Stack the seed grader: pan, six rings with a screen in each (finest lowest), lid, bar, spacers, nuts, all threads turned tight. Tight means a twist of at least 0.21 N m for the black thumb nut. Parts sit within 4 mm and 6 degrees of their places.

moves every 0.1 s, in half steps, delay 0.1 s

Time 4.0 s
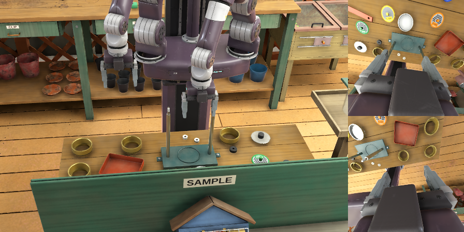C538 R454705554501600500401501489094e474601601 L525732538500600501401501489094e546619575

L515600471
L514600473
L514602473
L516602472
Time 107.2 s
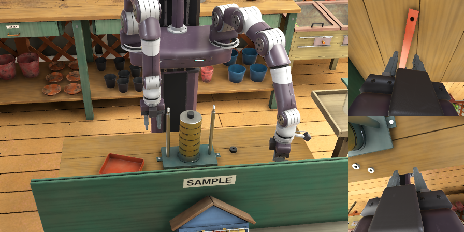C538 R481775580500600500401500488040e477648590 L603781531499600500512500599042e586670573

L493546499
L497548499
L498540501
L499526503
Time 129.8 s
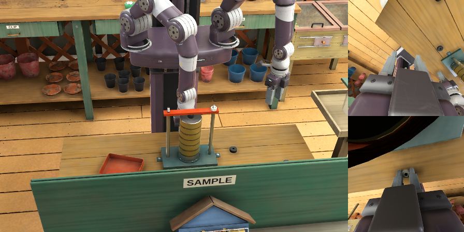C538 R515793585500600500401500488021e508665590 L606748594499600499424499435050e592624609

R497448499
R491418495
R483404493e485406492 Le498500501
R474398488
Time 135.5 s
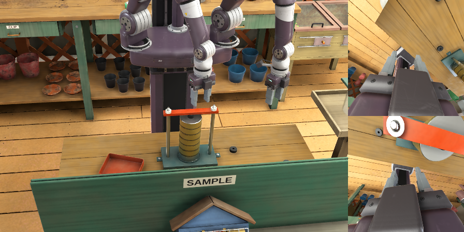C538 R533744579499600500417499444050e506628601 L606748594500600499424499435050e591624609

R576568510501460497500
R571564499501462497500
R567564488498460496500
R560562473498460496500
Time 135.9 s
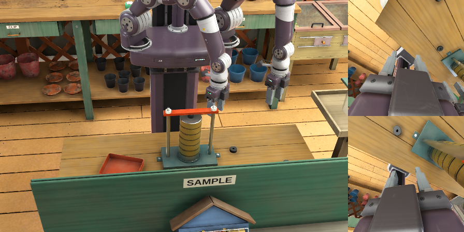C538 R549758580499600501436500423050e518643599 L606748594500600499424499435050e591624609

R556562464499462498500
R552562455499462498500
R547562451499462498500
R539558452498466496500
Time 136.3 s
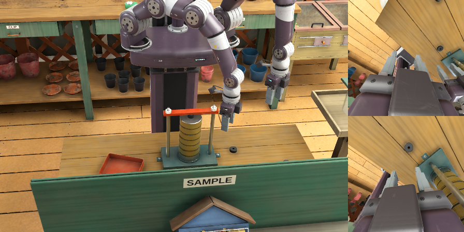C538 R560771572499600501460500408050e524661594 L606748594500600499424499435050e591624609

R531550458498472496500
R518532473499482498500
R508516489497490499500
R501504497
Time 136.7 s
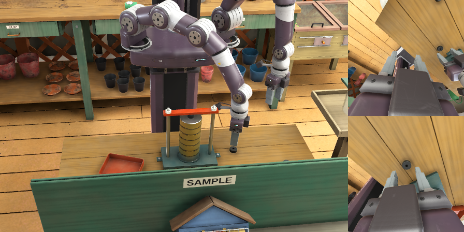C538 R566780565500600501476501403050e526672591 L606748594500600499424499435050e591624609

R498500501499500498500
hold
hold
R496510502
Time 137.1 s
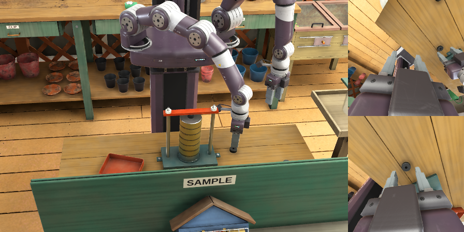C538 R566780565500600500477500403050e526672591 L606748594499600499424499435050e591624609

R495522503
R495538503
R496546502
R495542503
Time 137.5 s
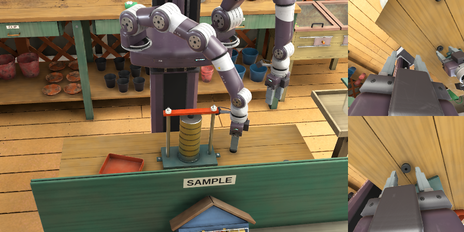C538 R566787565500600501477500403050e526679591 L606748594499600499424499435050e591624609

R496530502
R498520501
R498516501
R498508501
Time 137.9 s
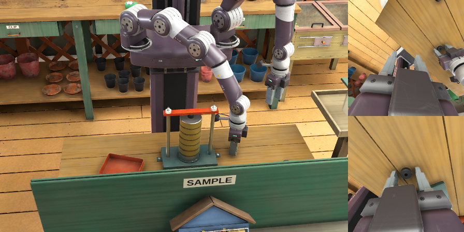C538 R566793565500600500477500403050e526684591 L606748594499600499424499435050e591624609

hold
hold
R498504501500500500471
hold
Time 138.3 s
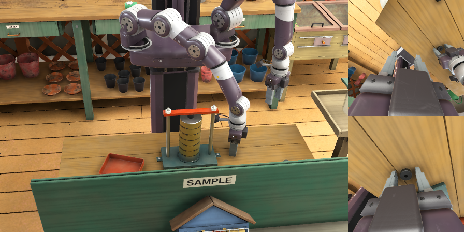C538 R566793565500600501477501403049e526684591 L606748594499600499424499435050e591624609

hold
hold
R497500504 L499500498500498500500
R497484504 L502506490500492500500
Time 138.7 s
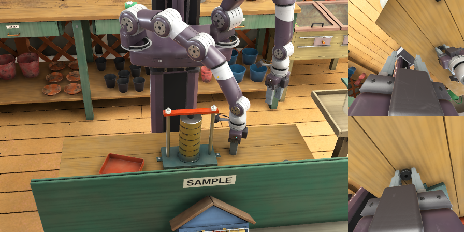C538 R566793565500600501477501403030e526684591 L606748593499600499424499435050e591624609

R497462504499498498500 L503512479500484500500
R495428504500492500500 L507520463500474500500
R493404508501482502500 L508526452500466500500
R492396511501472502500 L510530446500464500500
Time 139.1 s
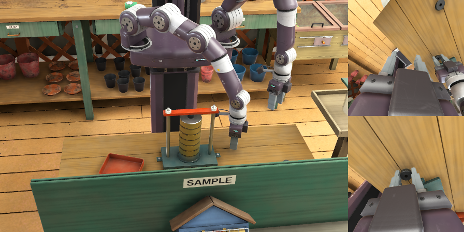C538 R565780566501600500483500401030e525671591 L608753586499600500437500422050e593629603

R489406514501466502500 L512530446499464498500
R488412517501462502500 L512530446497464499500
R485414520501460502500 L512530446498462501500
R478416519500460500500 L512530446498462501500
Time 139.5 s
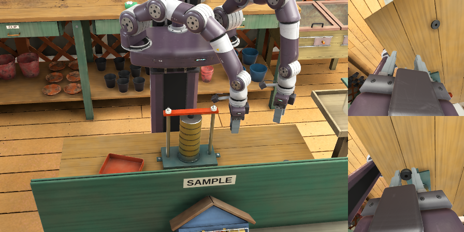C538 R563762569501600500509500400030e522653595 L610760574499600500460500408050e595637595

R473416518500460500500 L512530447499462498500
R462416514501460502500 L510530446499462498500
R456418510499460503500 L512530446497462499500
R451418508499462503500 L512532446498464501500
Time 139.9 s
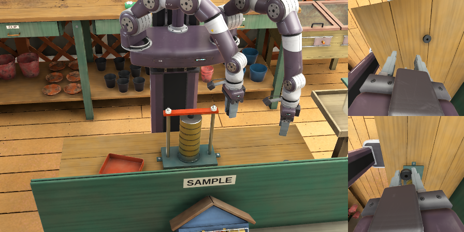C538 R557745571501600500537499407030e515637599 L613767563499600500487500401050e596646588

R448420507501462502500 L512532447497464499500
R444422505501460502500 L512534447497462499500
R441428502501460502500 L511534448497462499500
R436436496501460502500 L509538454500466500500
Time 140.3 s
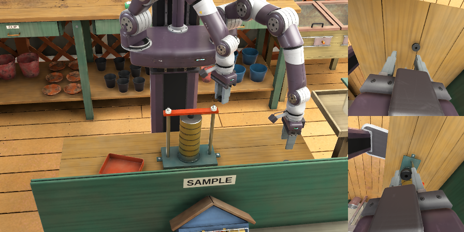C538 R546729571501600500562499421030e504624603 L616775551499600500514500401050e596657582

R428448488499460503500 L508536461500470500500
R416468478499462503500 L506524475497480499500
R406482472499462503500 L502510490497490499500
R397492465501460502500 L499500498
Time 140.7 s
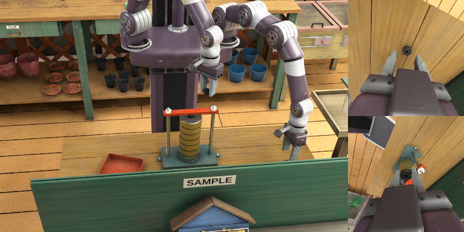C538 R530721567501600500581499442030e492616604 L618781546499600500529500404050e597666580

R393498463499460503500
R392502461499462503500 L498498501
R395504462499464503500
R408506467499468503500
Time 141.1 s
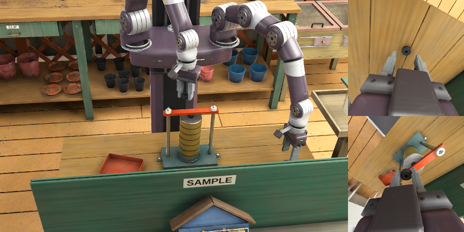C538 R508722558501600501594499466030e482614600 L618781545499600500529500404050e597666580

R428506475499474503500
R455504486499484503500
R480502494
hold
